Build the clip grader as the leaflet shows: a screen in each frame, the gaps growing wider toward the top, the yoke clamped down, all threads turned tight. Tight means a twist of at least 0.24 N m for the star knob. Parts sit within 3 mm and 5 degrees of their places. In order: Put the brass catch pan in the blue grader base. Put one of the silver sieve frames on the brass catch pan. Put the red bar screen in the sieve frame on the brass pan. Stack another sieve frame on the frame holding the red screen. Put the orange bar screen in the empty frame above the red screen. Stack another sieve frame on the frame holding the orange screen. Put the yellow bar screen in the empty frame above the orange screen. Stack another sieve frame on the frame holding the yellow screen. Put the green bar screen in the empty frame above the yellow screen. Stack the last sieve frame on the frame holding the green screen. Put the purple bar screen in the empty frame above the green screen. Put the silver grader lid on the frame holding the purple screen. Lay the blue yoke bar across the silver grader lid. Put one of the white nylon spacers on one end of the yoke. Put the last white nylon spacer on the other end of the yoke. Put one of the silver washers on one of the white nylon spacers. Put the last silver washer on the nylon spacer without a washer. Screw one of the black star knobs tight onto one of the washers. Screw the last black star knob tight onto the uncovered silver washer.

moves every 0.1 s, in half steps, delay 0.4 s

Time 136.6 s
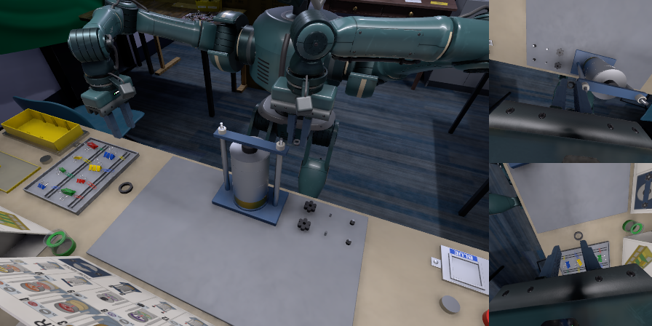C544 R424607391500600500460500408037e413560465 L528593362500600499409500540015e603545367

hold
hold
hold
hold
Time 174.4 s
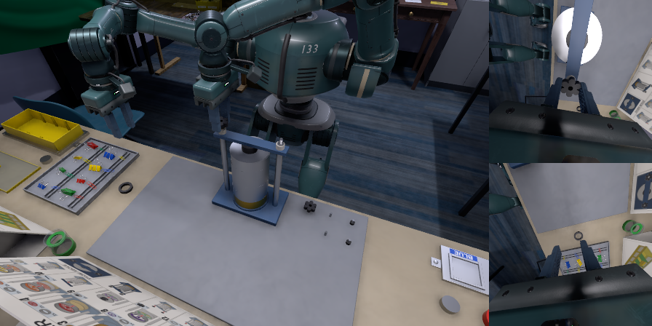C544 R424607391500600500460500408037e413560465 L486599386500600499452499412032e558525394

L500500500501612498500
L500502500501612498500e503526471
L498502499501612498500
L498502499501614498500
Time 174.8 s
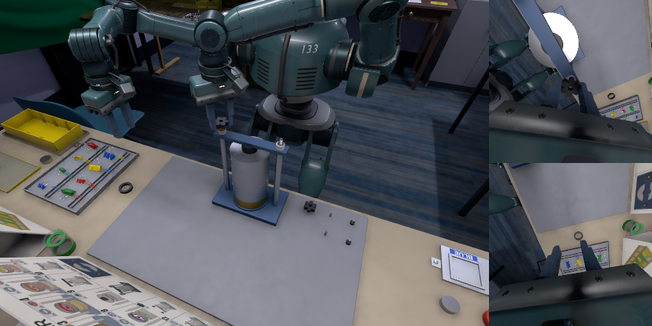C544 R424607391500600500460500408037e413560465 L486599386500600499405499468032e560530386

L498502499501614498500
L498502499502614501500
L498502499502614501500e498526480
L498502499503614500500
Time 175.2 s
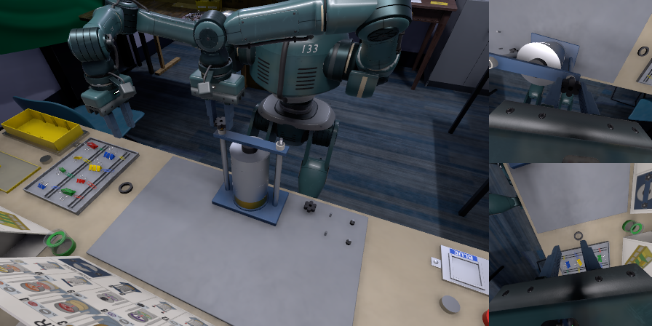C544 R424607391500600500460500408037e413560465 L486599386500600499412500548032e561536379

L498502499503612500500
L498502499503612500500
L498502499501614498500
L498502499501612498500
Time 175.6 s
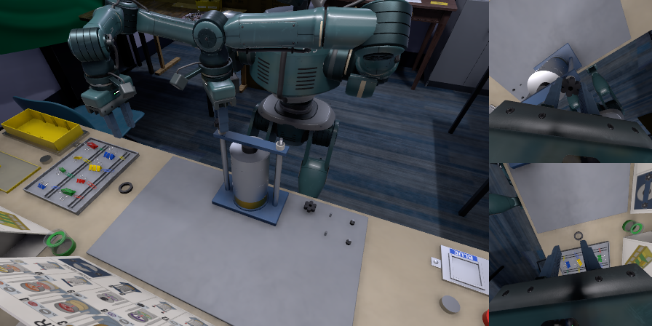C544 R424607391500600500460500408037e413560465 L486599386500600499477501597032e561542374

L498502499501612498500e495522491
L498502499501614498500
L498502499503614497500
L500502500501614496500
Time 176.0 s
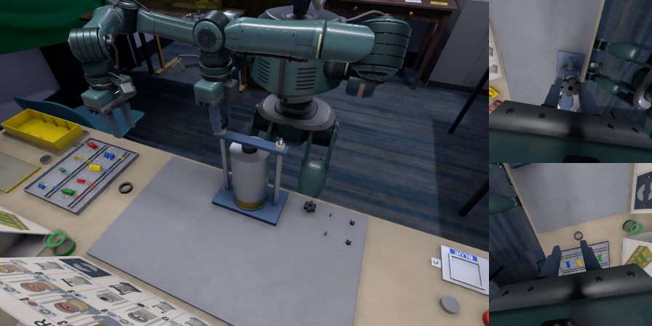C544 R424607391500600500460500408037e413560465 L486599386499600499556501583032e560548370

L500502500500612497500
L500502500500612497500
L500502500500610497500e491514498
L500502500500594497500
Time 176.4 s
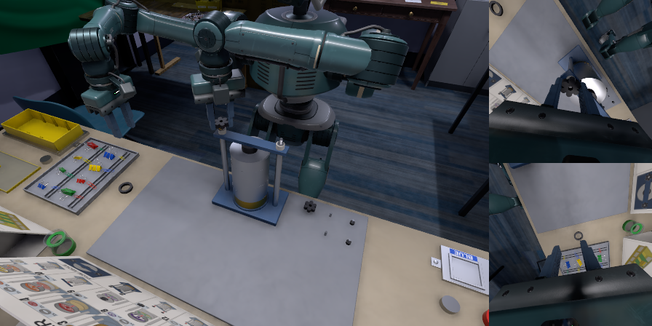C544 R424607391500600500460500408037e413560465 L486599386499600499599501514032e560553368

L500502500498572499500
L500502500498542499500
hold
hold
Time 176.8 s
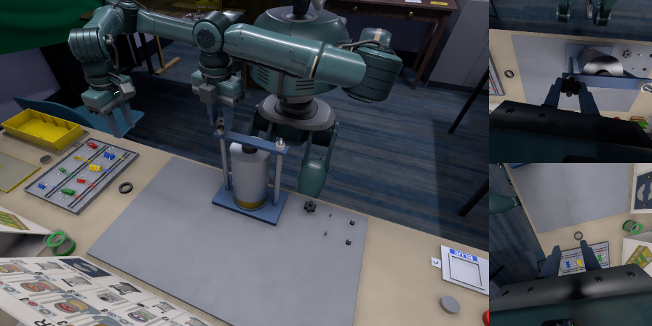C544 R424607391500600500460500408037e413560465 L486599386499600500578501438032e558558367

L500502500498504499511
hold
L500500500
hold
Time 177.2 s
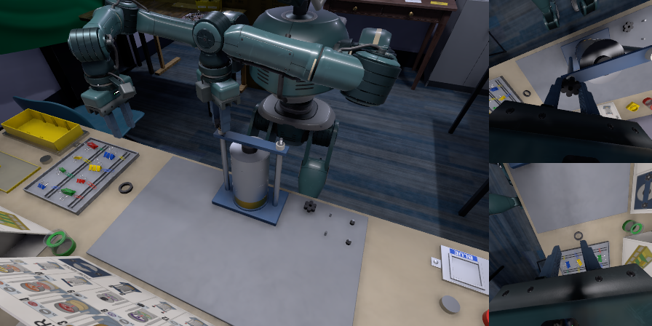C544 R424607391500600500460500408037e413560465 L486599386499600500554501416032e558559366

hold
hold
L501486498500498500504
L508470499500492500500
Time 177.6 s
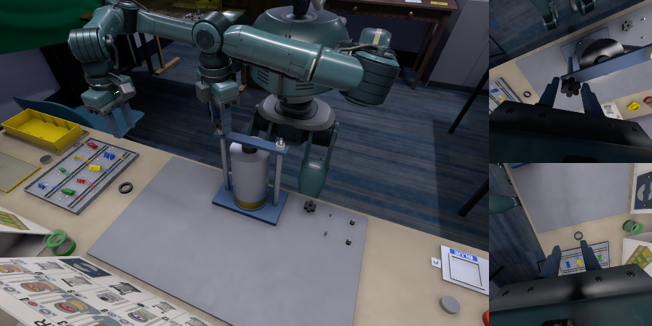C544 R424607391500600500460500408037e413560465 L486599386500600500553500415043e558559366

L533460498500468500500e531464500
L558456496500438500500e562444500
L580452494500416500500e581442500
L593452491500404500500e592452498
L596474484500400500500e598468495
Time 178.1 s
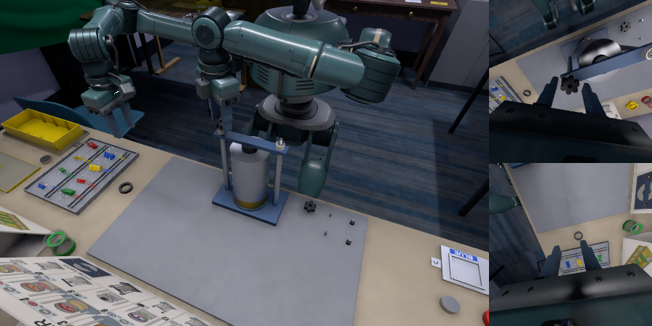C544 R424607391500600500460500408037e413560465 L486597386500600499554500416047e558558367

L597504477500398500500e602484493
L597530471500400500500e603500495
L596542465500398500500e605508499
L596548465501398498500e603514505
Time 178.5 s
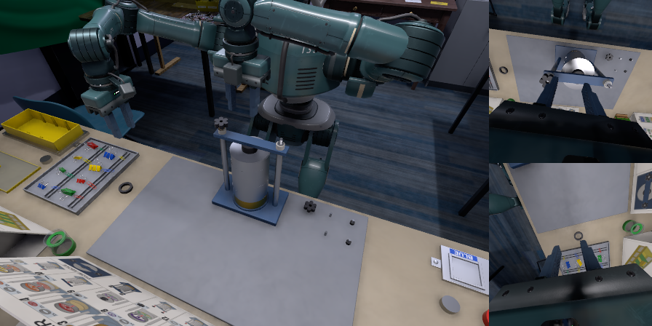C544 R424607391500600500460500408037e413560465 L502587385499600499591500458047e574547366

L596548465501398498500e600516510
L588552469500400500500
L578558471498400499500
L559572479498400499500
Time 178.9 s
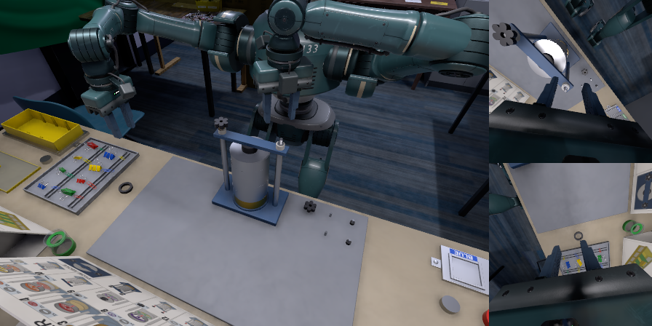C544 R424607391500600500460500408037e413560465 L520590379499600499598501521047e596546365

L537586487500400500500
L518600494500398500500
L506608499500398500500
L502610501497400500500
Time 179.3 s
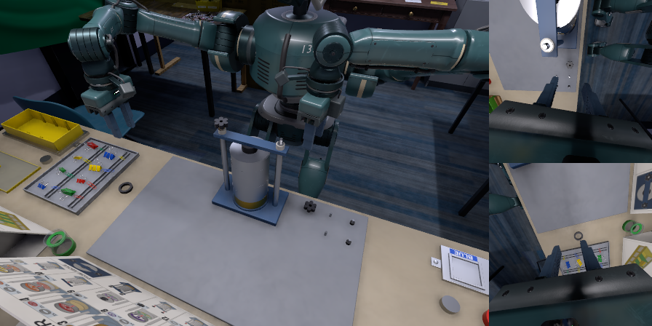C544 R424607391500600500460500408037e413560465 L541602371500600499549501587047e617551368

L500610500497400500500
L499606502499402502500e480530481
L499602502499406502500e477530481
L502578501499426502500e483526486
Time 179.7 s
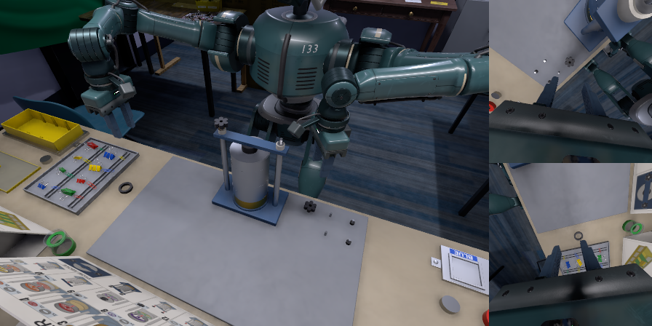C544 R424607391500600500460500408037e413560465 L546623369500600500478500597047e621558366

L500550500499452502500
L500522500500476500500
L500508500500492500500
hold
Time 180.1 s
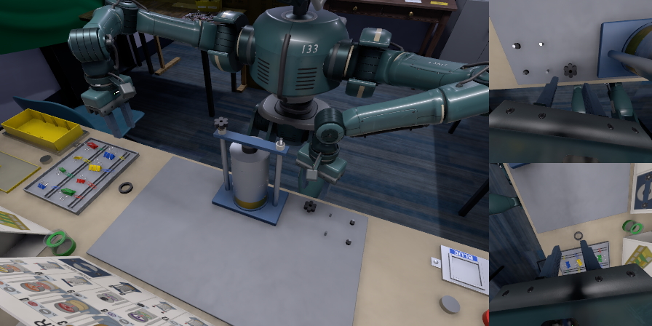C544 R424607391500600500460500408037e413560465 L546646369500600499420501559047e617564362

hold
hold
hold
hold
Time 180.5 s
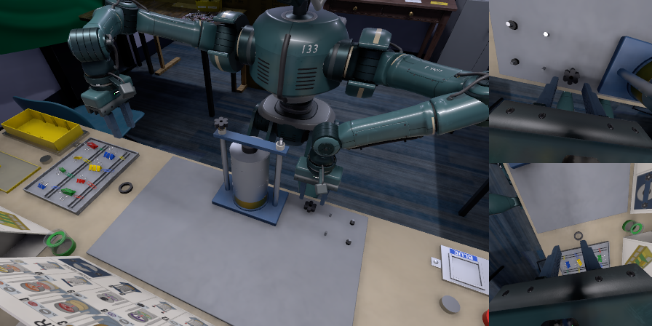C544 R424607391500600500460500408037e413560465 L546653369500600499408500539047e615567361

L498508496500502500500
L496520492500502500494
L498530493
L498534496500502500500
L498530499
L500520500
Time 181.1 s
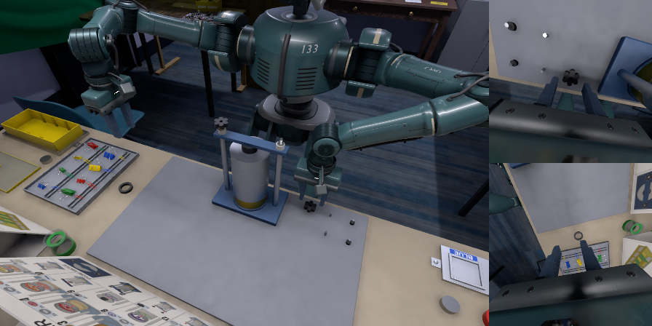C544 R424607391500600500460500408037e413560465 L546654369499600499408500540045e615568361

L500510500
hold
hold
L500500500500500500460
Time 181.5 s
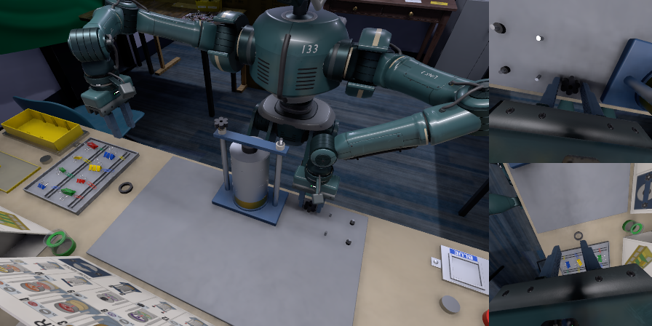C544 R424607391500600500460500408037e413560465 L546660368500600499409500541041e613571359

hold
hold
hold
hold
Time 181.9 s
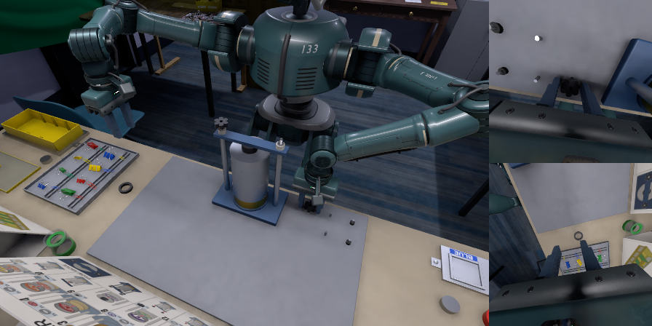C544 R424607391500600500460500408037e413560465 L546661368499600499409500541040e612572359

hold
L500484500
L502464501500498500500
L503432503500488500500
L505408504500476500500e527454520
L505396507500468500500e529448524
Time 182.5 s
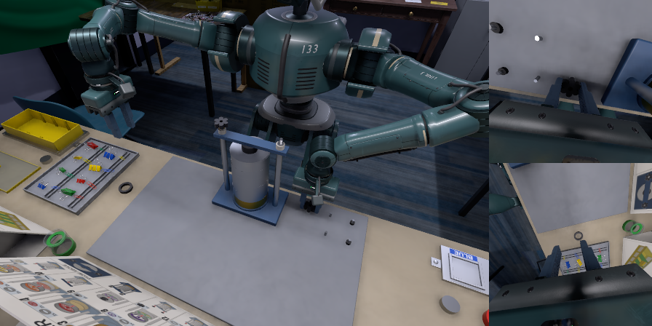C544 R424607391500600500460500408037e413560465 L546661368499600499409500541031e612572359

L506392508501464498500e525450526
L509392508501464498500e525454529
L508390506501464498500e523454529
L502390507502464501500e515456528
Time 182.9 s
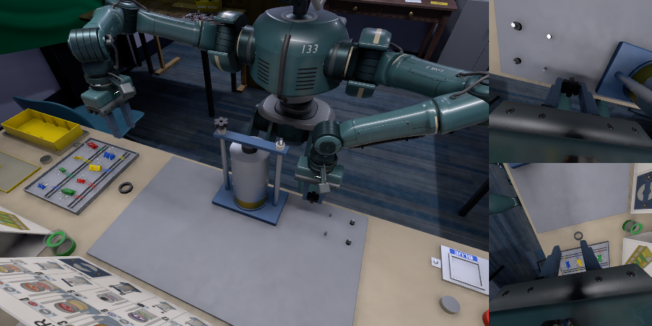C544 R424607391500600500460500408037e413560465 L546648368499600499406500533031e617566362

L495396506500464500500
L478406505501462498500
L459416502501462498500
L436428502500462500500
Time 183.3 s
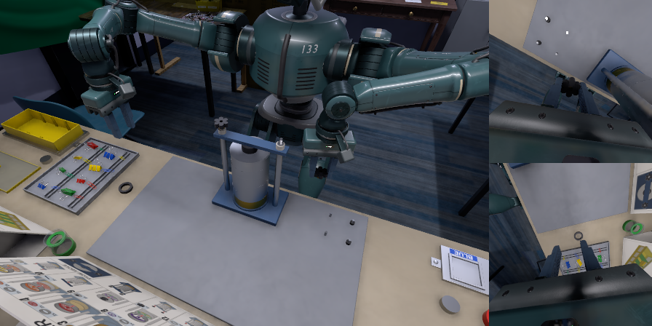C544 R424607391500600500460500408037e413560465 L548625370499600499400499507031e622556368

L421438502500464500500
L411450501500464500500
L409458500500466500500e411458510
L428472500500474500500
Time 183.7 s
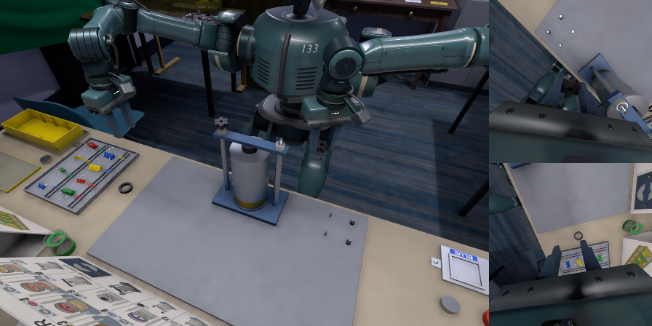C544 R424607391500600500460500408037e413560465 L544604371500600499402500480031e619546371

L453482500499484502500
L479492501
L493496499
hold
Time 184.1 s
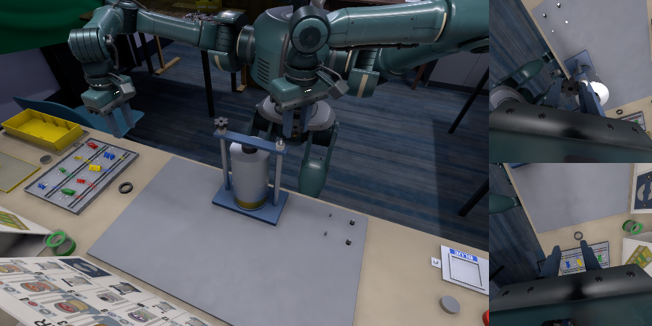C544 R424607391500600500460500408037e413560465 L526593372500600500411500455031e602537372

hold
hold
hold
hold
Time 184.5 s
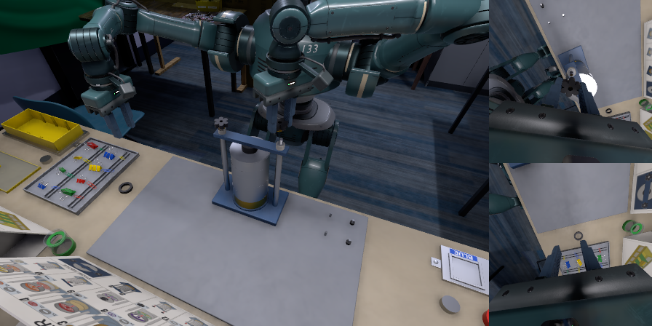C544 R424607391500600500460500408037e413560465 L519590372500600499414499449031e595534373

L504506495
L506512492
L508516491
L505514491
L502512494
L500512497
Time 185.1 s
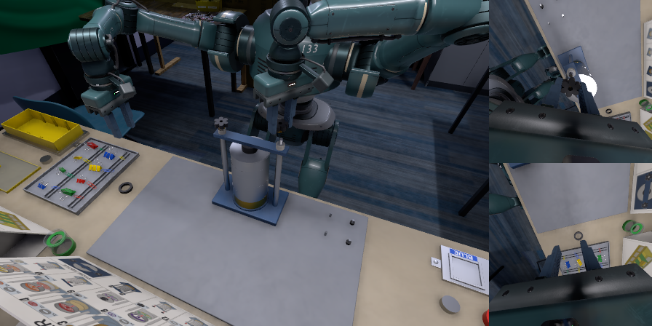C544 R424607391500600500460500408037e413560465 L520591372500600499414499449031e596535373

L500518500
L502524501
L500518500
L500506500
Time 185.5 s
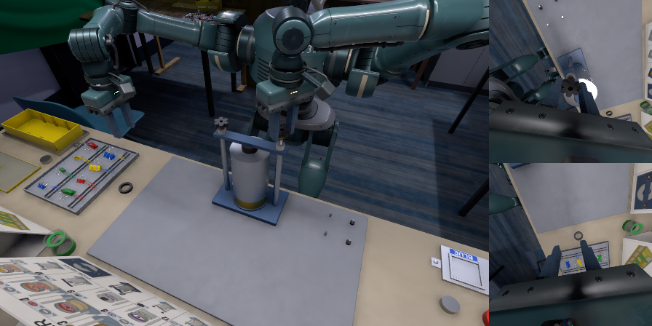C544 R424607391500600500460500408037e413560465 L521594370499600499414499449031e597536372

L500502500
hold
L500502500500506500500
L500502500501544498500
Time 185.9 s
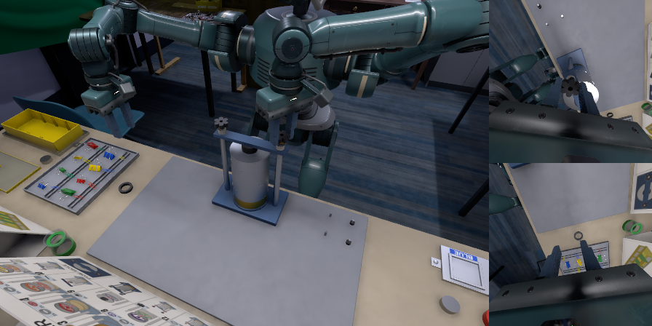C544 R424607391500600500460500408037e413560465 L521597370499600499414499449031e597537371

L498502499501584498500
L498502499500604500500
L498502499500610500500e500526482
L498502499501610498500
L498502499501610498500
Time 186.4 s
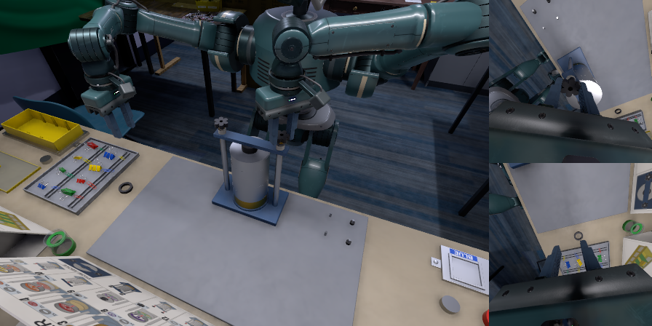C544 R424607391500600500460500408037e413560465 L521597370500600499408499460031e597538370

L498502499501610498500
L498502499501610498500e496524486
L498502499500610500500
L498502499500610500500
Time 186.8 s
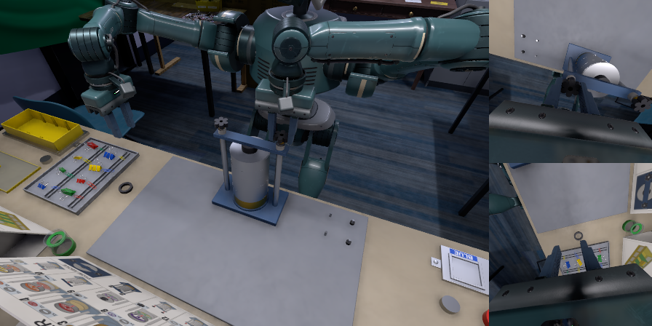C544 R424607391500600500460500408037e413560465 L521598370499600499410500544031e597544366

L498502499500610500500
L498502499500610500500e495522491
L498502499498610499500
L498502499498610499500
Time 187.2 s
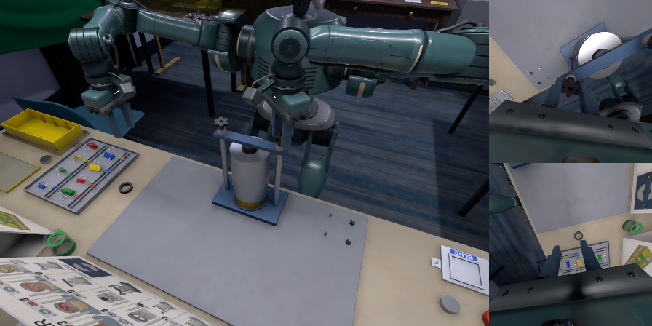C544 R424607391500600500460500408037e413560465 L521598370499600499469500595031e596549363

L498502499498610499500
L498502499498610499500e494520492
L500502497498612499500
L500502497498610499500
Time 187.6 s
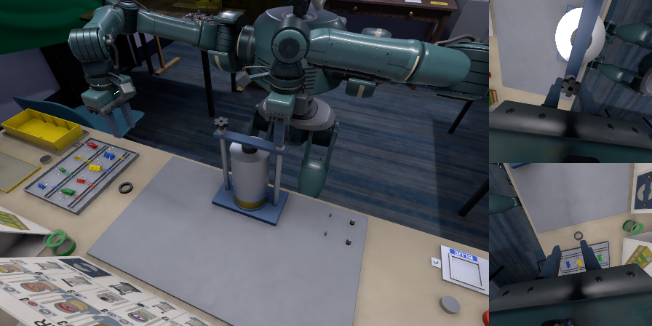C544 R424607391500600500460500409037e413560465 L521598370499600499537501593031e595554361

L500502497498608499500e497504497
L500502497498608499500e499494502
L500502497498610499500
L500502497498610499500e498504499
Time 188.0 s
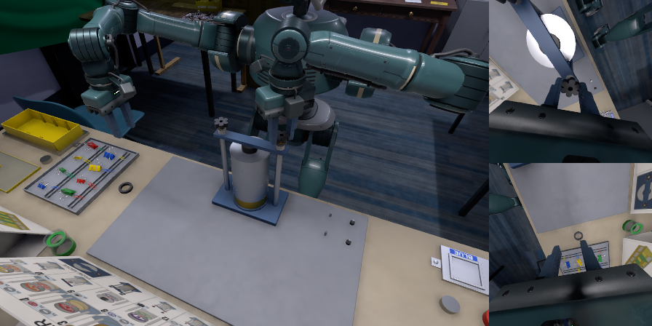C544 R424607391500600500460500408037e413560465 L521598371499600500592501538031e594559359

L500502497498610499500e500492503
L500502497498604499500
L500502497498576499500
L500502497498544499510
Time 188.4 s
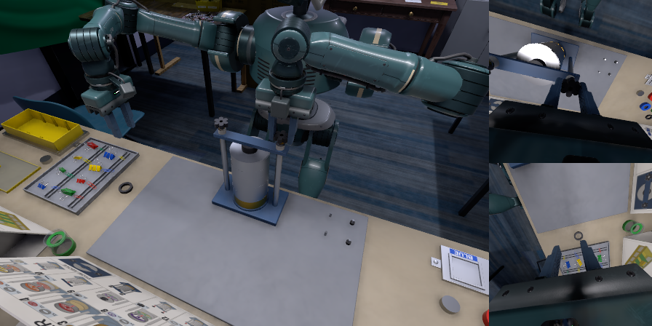C544 R424607391500600500460500408037e413560465 L521598371499600500588501452031e594561358

L500502497498520499500
hold
hold
hold
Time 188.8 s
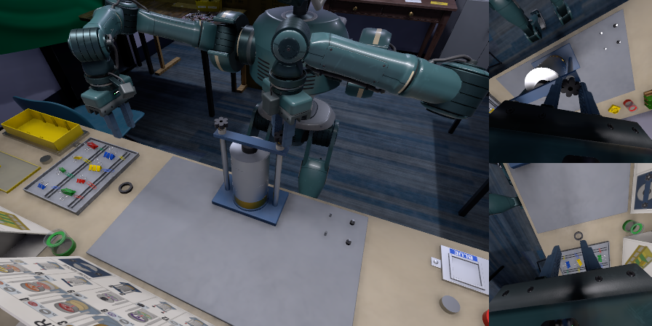C544 R424607391500600500460500408037e413560465 L521598370499600500543500410031e594562358

hold
L499500502500492500500
L499500502500454500500
L500500500500412500500e506478508
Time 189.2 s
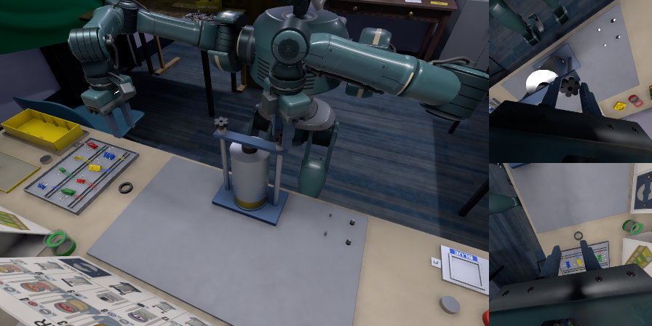C544 R424607391500600500460500408037e413560465 L521598370499600500537500407041e594562358

L500500500499392502500
L500498500499388502500
L500500500500388500500
L500500500500386500500e505474509
